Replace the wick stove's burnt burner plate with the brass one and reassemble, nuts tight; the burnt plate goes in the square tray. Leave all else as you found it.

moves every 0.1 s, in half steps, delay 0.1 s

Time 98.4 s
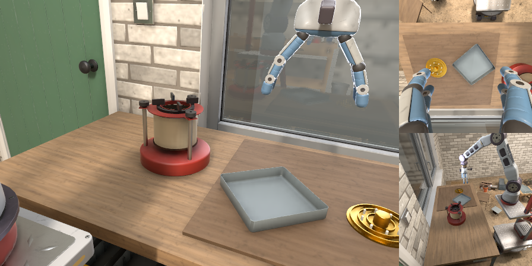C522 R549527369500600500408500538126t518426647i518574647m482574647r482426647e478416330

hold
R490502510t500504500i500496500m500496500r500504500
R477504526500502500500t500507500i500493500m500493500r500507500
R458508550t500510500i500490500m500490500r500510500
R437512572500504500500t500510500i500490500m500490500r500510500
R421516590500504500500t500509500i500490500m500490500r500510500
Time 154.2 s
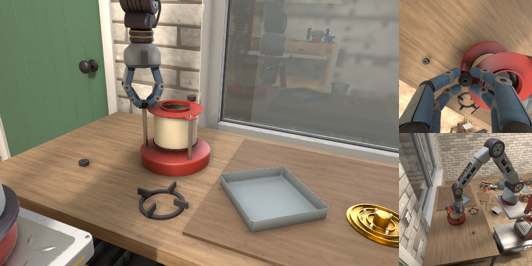C522 R465554436500600500598500519016t518484647i518516647m482516646r482483647e448426370

R500500500500622500500
R500500500501622502500t500502500i500498500m500499500r500502500
R500500500501622502500t500505500i500495500m500495500r500505500
R500500500500622500500t500505500
R500500500498622501500t500505500i500495500m500495500r500505500
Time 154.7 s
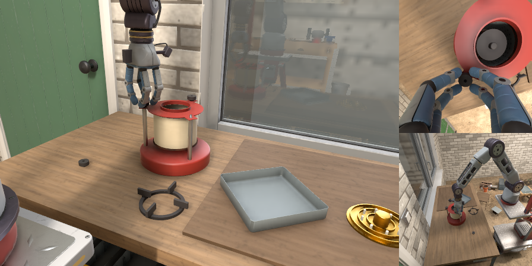C522 R465554436500600500560500420011t518487647i518514647m482514647r482486647e448425370

R500500500500606500500t500505500i500495500m500495500r500505500
R500500500500524500500t500501500i500495500m500495500r500505500
R500500500500434500500t500499500i500495500m500495500r500505500
R500500500500388500500i500495500m500495500r500505500
R500500500500378500500t500505499i500495498m500496498r500505498
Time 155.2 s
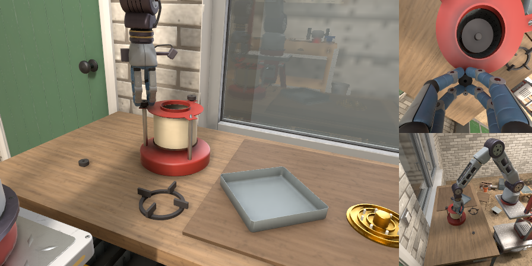C522 R465554436500600500542500409001t518490647i518508647m482507647r482492647e448426370

R500500500500376500500t500509497i500491495m500492495r500509495
R500500500500376500500t500511496i500487493m500488494r500513493
R500500500502378499500t500509496m500489494
R500498500502378499500t500509496i500487494m500489495r500513494
R500498500500378500500m500489495
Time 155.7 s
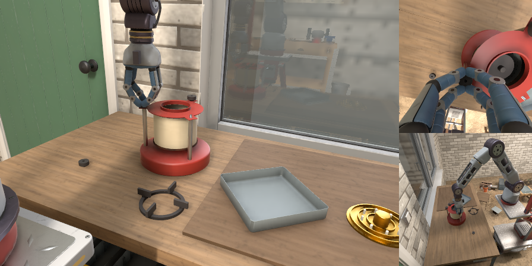C522 R465554436500600500600500499000t519495646i518507646m482505645r482493646e448426370

R500500500500378500500
R500498500500378500500
R500498500500376500500
R500500500500376500500
R500498500502378499500
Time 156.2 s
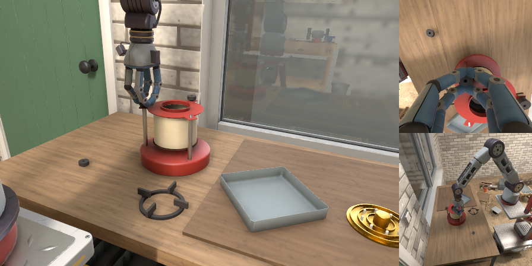C522 R465554437500600500544500590000t519495646i518507646m482505646r482493646e448426370

R500498500502378499500
R499500498499378498500
R500500500499378498500
R500498500500376500500
R500498500500376500500
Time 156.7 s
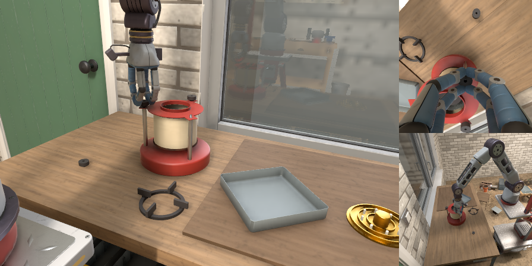C522 R465554437500600500439500579000t519495646i518507646m482505646r482493646e448426370

R500500500500378500500
R500500500500378500500
R500498500502378499500
R500498500502378499500
R500498500499378498500t499507496r500512494
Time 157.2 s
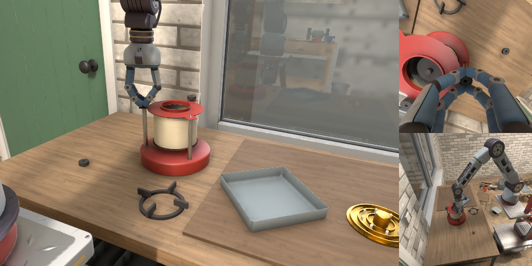C522 R465554437500600500402500479000t519495646i518507646m482505646r482493646e448426370

R500500500499376498500t499503498i500492496m500494497r500507496
R500500500500384500500t500495500i500502499m500504500r500498499
R500498500500428500500t500490501i500508500m500510501r500491500
R500498500500474500500t500490501i500509500m500511501r500491501
Rt500491501i500509501m500511501r500492501
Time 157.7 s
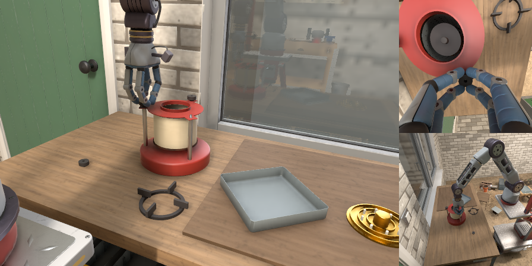C522 R465554437500600499454500411006t519489646i518511646m482510646r482489646e448426370

Rt500496501i500504501m500506501r500496501
R500502500500508500500t500499500m500501500r500499500
R500502500500550500500t500501500
R500500500500594500500
R500500500500616500500m500499500
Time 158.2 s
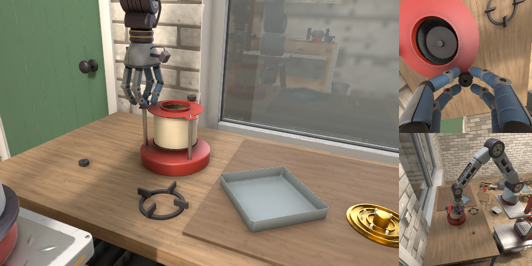C522 R465554436500600500434500424017t519483647i518516647m482517646r482484647e448426370

R500500500500622500500
R500500500500624500500
R500500500500622500500
R500500500500622500500
R500500500500622500500
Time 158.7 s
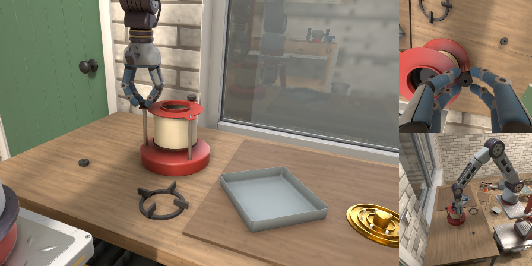C522 R465554436500600500403500525016t519484647i518516647m482516646r482484646e448426370

R500500500501622502500
R500500500501622502500
R500500500500622500500
R500500500500622500500
R500500500500622500500
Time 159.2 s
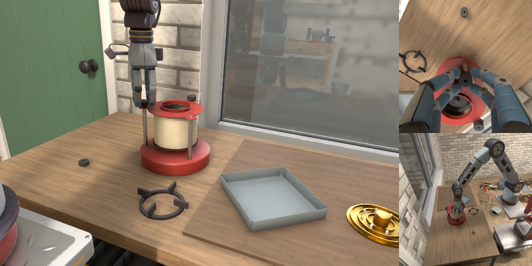C522 R465554437500600500481500598016t519484647i518516647m482516646r482484646e448425370

R500500500501624502500
R500500500501624502500
R502500499498622501500
R499500498498622501500
R500500500500622500500
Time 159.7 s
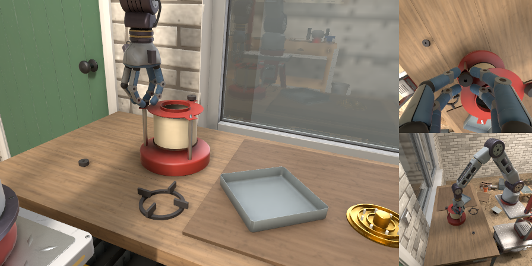C522 R465554436500600500580500560016t519484647i518516647m482516646r482484646e448425370

R500500500500622500500
R500500500500622500500
R500500500500622500500
R500500500500622500500t500502500i500497500m500499500r500501500
R500500500500622500500t500506500i500494500m500495500r500505500
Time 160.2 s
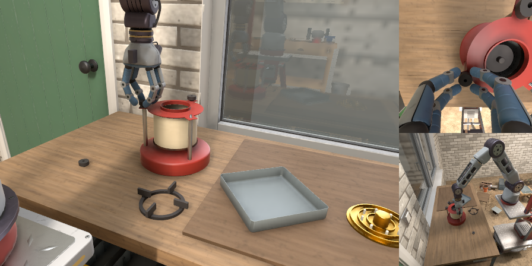C522 R465554436500600500589500454016t519484647i518516647m482516646r482484646e448425370

R500500500500622500500
R500500500500622500500t500506500i500494500m500495500r500505500
R500500500500606500500t500506500i500494500m500495500r500505500
R500500500500524500500t500501500i500494500m500495500r500505500
R500500500500434500500m500495500r500505500
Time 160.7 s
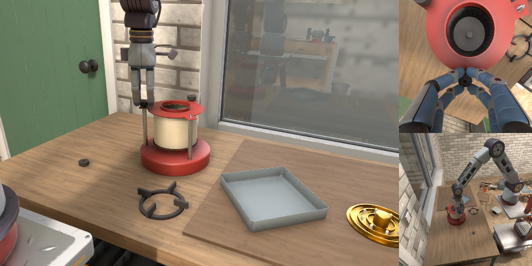C522 R465554436500600500509500400000t519492647i518508647m482510647r482490647e448425370

R500500500500388500500i500496499m500495500r500505500
R500500500500378500500t500506498i500493497m500496498r500505498
R500500500500376500500t500509497i500489494m500492495r500510495
R500500500502376499500t500512495i500485492m500488493r500513492
R500500500502378499500r500512493
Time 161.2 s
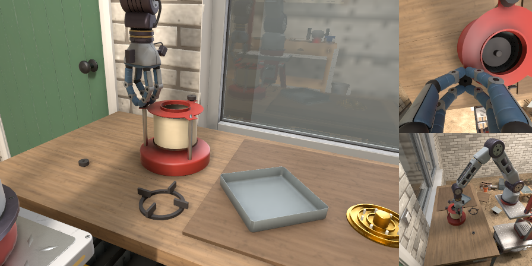C522 R465554436500600500590500456000t519494646i518506647m482506646r482493647e448426370

R500498500500378500500r500512494
R500498500500378500500
R500498500500378500500
R499498498500376500500
R499498498499376498500
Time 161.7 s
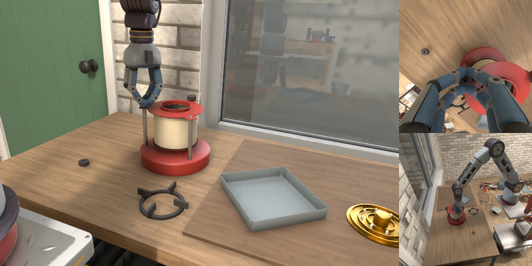C522 R465554437500600500579500561000t519495646i518506647m482505645r482493646e448425370

R500498500500378500500
R500500500500378500500
R500498500500378500500
R499498498500378500500
R499500498500378500500
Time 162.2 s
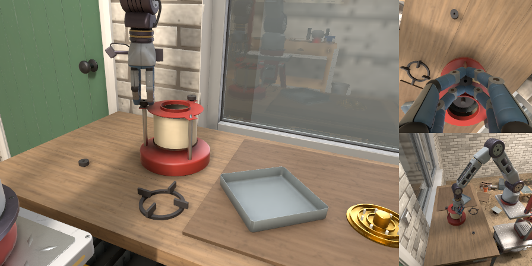C522 R465554437500600500479500598000t519495646i518507647m482505645r482493646e448425370

R500498500502376499500
R500498500500376497500
R499498498499378498500
R500500500500378500500
R502500499500378500500
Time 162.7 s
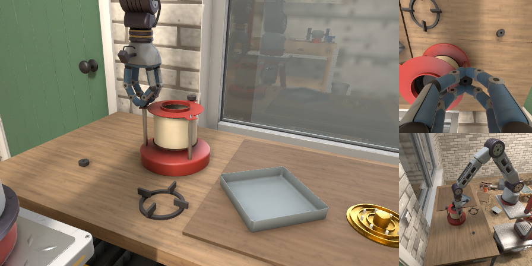C522 R465554437500600500403500523000t519495646i518506647m482505645r482493646e448425370

R502498499500378500500
R500498500500376500500
R500498500502376499500t499504497i500491495m500495497r500507496
R500498500502394499500t499495500i500501498m500504500r500498499
R500500500500478500500t499490501i500509500m500510502r500492501
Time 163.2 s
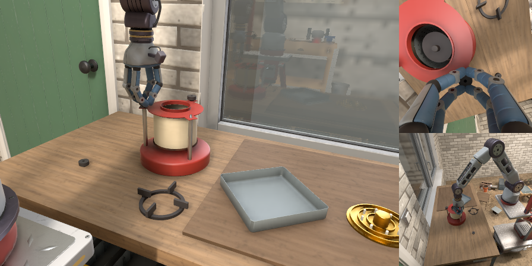C522 R465554436500600500436500423000t519495646i518507647m482505645r482493646e448425370

R500500500500568500500t500490501i500509500m500511502r500491501
R500498500500612500500t500491501i500510501m500510502r500491501
R500498500500622500500t500497500i500504500m500505500r500496500
R500500500500622500500m500501500r500499500
R500502500500622500500
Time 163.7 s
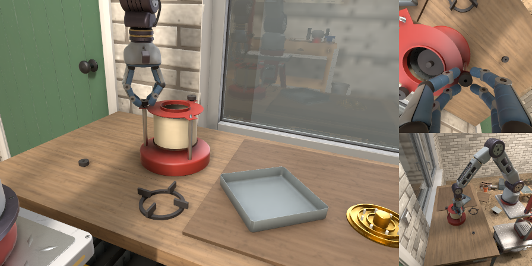C522 R465553436500600500402500481017t518483647i518517647m482517647r482484646e448425370

R500500500498622501500
R500500500500622503500
R500500500501622502500
R500500500500622500500
R500500500500622500500
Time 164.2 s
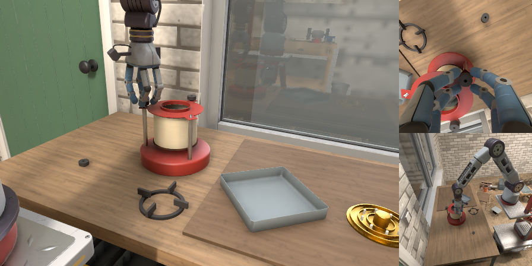C522 R465554436500600500440500580017t518484646i518516646m482516647r482484646e448425370

R500500500500624500500
R500500500500624500500
R500500500500622500500
R500500500501622502500
R500500500501622502500
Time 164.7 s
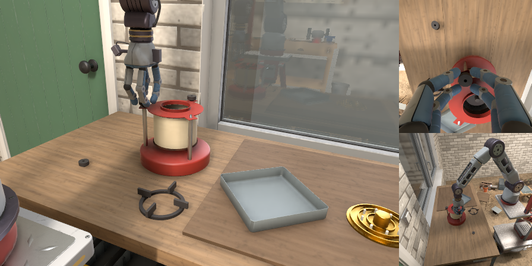C522 R465554436500600500546500589017t518484646i518516646m482516647r482484646e448425370

R500500500500622500500
R500500500498622501500
R499500498500622500500
R500500500500622500500
R500500500500622500500
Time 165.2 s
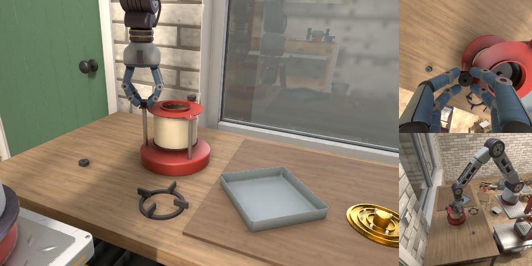C522 R465554436500600500600500497017t518484646i518516646m482516647r482484646e448425370

R500500500501622502500t500501500i500499500m500498500r500501500
R500500500500622500500t500505500i500496500m500495500r500504500
R500500500500624500500m500495500
R500502500500624500500t500505500i500496500m500495500r500505500
R500500500500614500500t500505500i500495500m500495500r500505500
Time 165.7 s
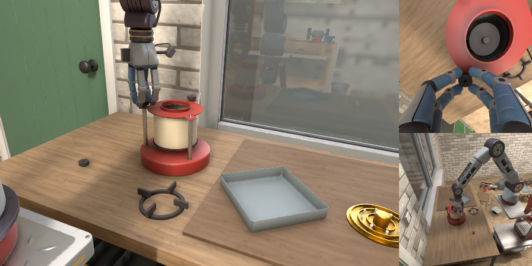C522 R465554436500600500540500408009t518488646i518513646m482512647r482487646e448425370

R500500500500572500500t500505500m500495500r500505500
Rt500505500i500495500m500494500r500505500
R500500500500504500500t500505500i500495500r500505500
R500500500i500495500r500505500
R500500500500492500500t500504498i500496498m500494497r500505498
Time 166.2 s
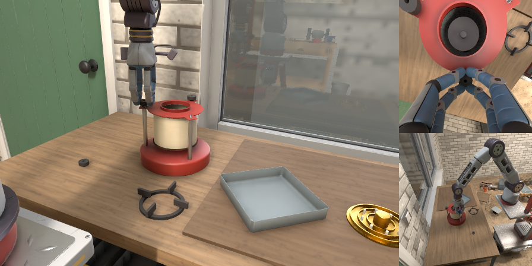C522 R465554436500600500498500400000t519493647i518508647m482507648r482492647e448425370

R500500500500450500500t500508497i500490496m500488495r500510496
R500500500500404500500t500511495i500486493m500484492r500515493
R500500500500382500500i500486493m500485493r500514493
R500498500500378500500t499506497i500489495m500489495r500512495
R500498500500378500500t499507496i500487494m500488494r500513493
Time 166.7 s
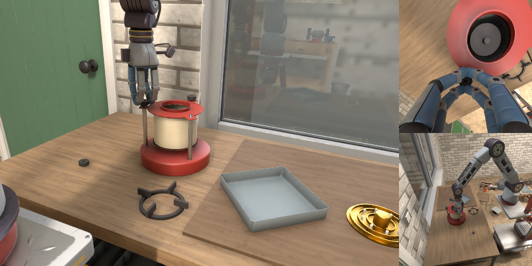C522 R465554436500600500562500421000t519499646i518505646m482502645r482495646e448425370

R500498500500378500500
R500498500502378499500
R500498500502378499500
R500498500500378500500
R500498500500376500500
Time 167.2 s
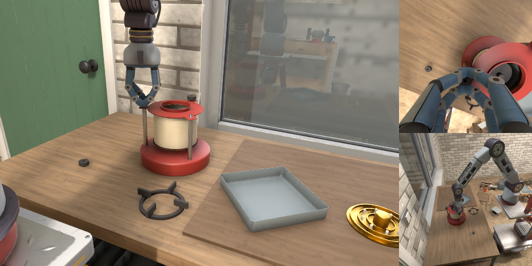C522 R465554436500600500598500521000t519499645i518505646m482501645r482495646e448425370

R499498498500376500500
R499498498500378500500
R499498498500378500500
R500498500500378500500t499506497r500513494
R500498500499378498500
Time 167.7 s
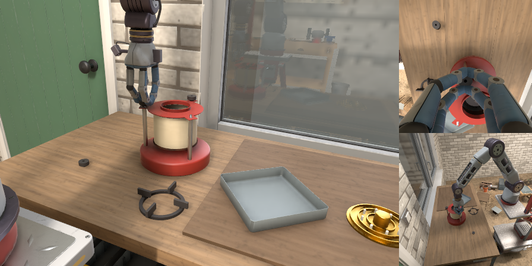C522 R465554437500600500523500597000t519499645i518506646m482501645r482495646e448425370

R499498498499376498500
R499498498500376500500
R499498498500378500500
R499498498500378500500
R499498498500378500500
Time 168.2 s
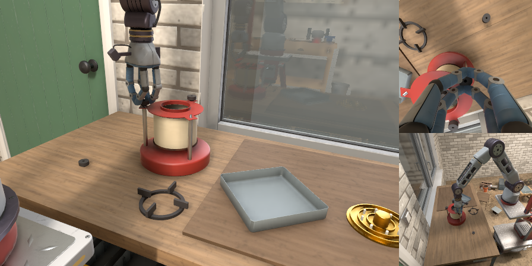C522 R465554437500600500422500563000t519499645i518506646m482501645r482495647e448425370

R502498499500378500500r500514493
R502498499500378500500
R502498499500378500500
R500498500502376499500
R500498500502376499500t499501499i500493496m500495497r500508496
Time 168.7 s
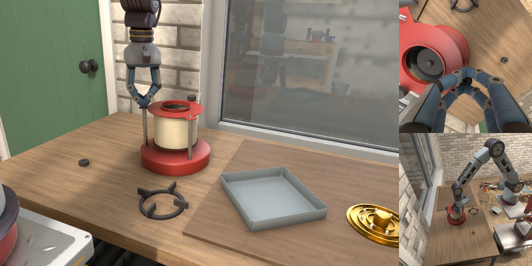C522 R465554437500600500409500458000t519499645i518506646m482501645r482494646e448425370

R500498500500394500500t499492501i500503499m500506500r500498499
R502498499500478500500t499486501i500510500m500514501r500491500
R502498499500568500500t499485502i500511501m500515502r500489501
R500500500500612500500t499487501i500511501m500515501r500489500
R500502500500622500500t500496501i500505501m500507501r500493501
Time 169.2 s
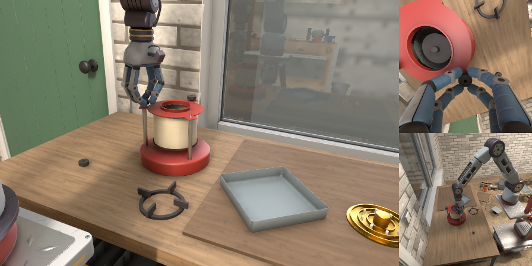C522 R465553436500600500420500440013t518485647i518514646m482513646r482486647e448425370

R500500500500622500500i500501500m500502500r500498500
R500500500500622500500t500502500m500499500r500501500
R500500500500622500500m500498500
R500500500498622501500i500499500
R500500500500622503500
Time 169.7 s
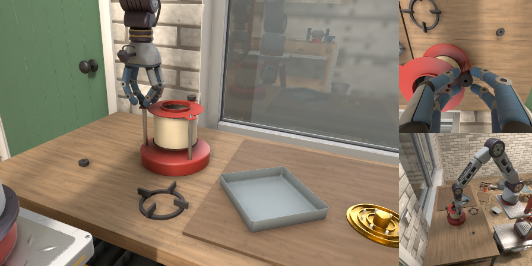C522 R465553436500600500411500546017t518484647i518517647m482517647r482483647e448425370

R500500500501624502500
R500500500500624500500
R500500500500622500500
R500500500500622500500
R500498500500622500500
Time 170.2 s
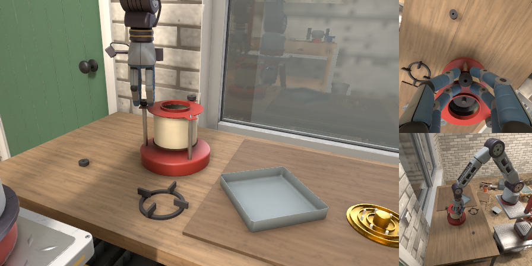C522 R465553436500600500503500600017t518484647i518516647m482516647r482484646e448425370

R500500500500622500500
R500500500501622502500
R500500500501622502500
R500500500500622500500
R500500500500622500500
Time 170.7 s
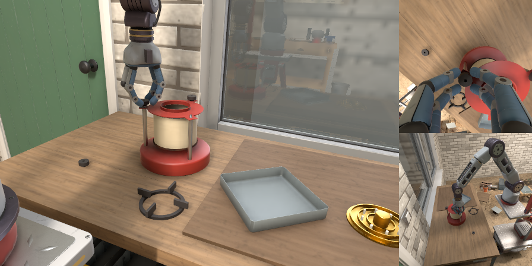C522 R465553436500600500591500540017t518484647i518516647m482516647r482484646e448425370

R500500500500622500500
R500500500500622500500
R500500500500622500500t500502500i500498500m500498500r500502500
R500500500501622502500t500506500i500495500m500495500r500505500
R500500500501624502500i500495500m500495500
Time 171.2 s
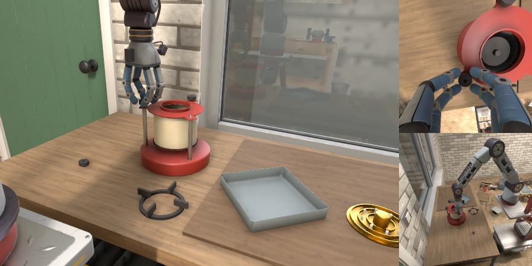C522 R465553436500600500576500435015t518485647i518515647m482515647r482484646e448425370

R499500498500624500500t500506500i500495500m500495500r500505500
R500500500498606501500t500506500i500495500m500494500r500505500
R500500500500522500500t500501500i500495500m500495500r500505500
R500502500500432500500i500495500m500494500r500505500
R499500498500386500500i500495500r500505500
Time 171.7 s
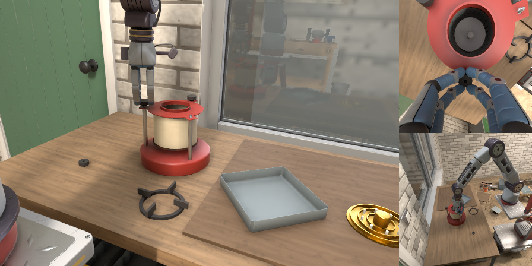C522 R465553436500600500522500403000t518492647i518508647m482508647r482491647e448425370

R500500500500378500500t500505498i500495497m500495497r500505497
R500500500500378500500t500509497i500491495m500491495r500510495
R498500501500378500500t500511496i500487493m500487493r500513493
R500500500502378499500m500488494
R500500500502378499500t500509496
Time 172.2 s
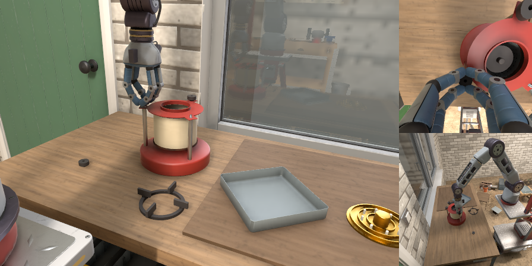C522 R465553436500600500597500477000t519495646i518507646m482505646r482493646e448425370

R500498500500376500500
R500498500500376500500
R500500500500378500500
R500500500500378500500
R500500500499378498500
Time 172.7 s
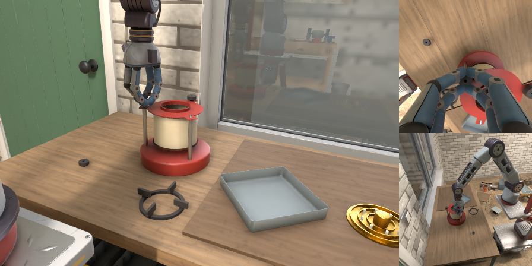C522 R465553437500600500563500578000t519495646i518507646m482505646r482493646e448425370

R499498498502378499500
R499498498500378500500
R500500500500376500500
R500500500499376498500
R500500500500378500500
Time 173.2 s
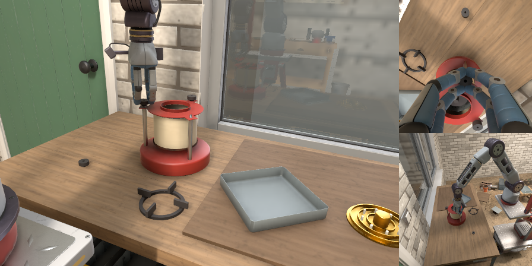C522 R465553437500600500457500590000t519496646i518507646m482505646r482493646e448425370

R500500500500378500500
R500500500500378500500
R500500500502378499500
R500500500502378499500
R500498500499378498500
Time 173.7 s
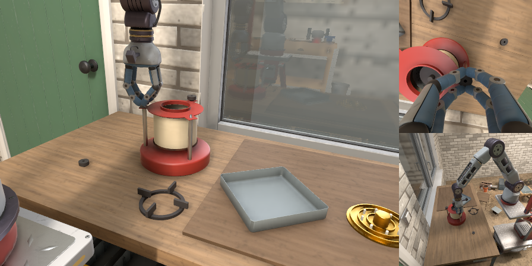C522 R465553436500600500400500501000t519495646i518507646m482505646r482493646e448425370

R500500500499376498500
R500500500500376500500t499503498i500492496m500494497r500507497
R500500500500386500500t499495500i500502499m500504500r500498499
R500500500500428500500t499489501i500508500m500510501r500492501
Ri500509501m500510501r500491501
